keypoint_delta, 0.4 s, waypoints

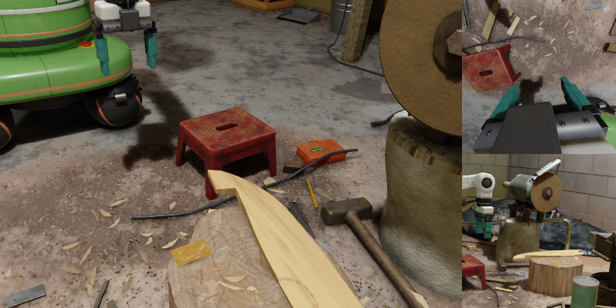R -199 271 763, 0 100 -1, -85 0 -52, 87. Camera 618, 2 53 85, 100 -4 0

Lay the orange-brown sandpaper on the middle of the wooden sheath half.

R527515443461499450560499512
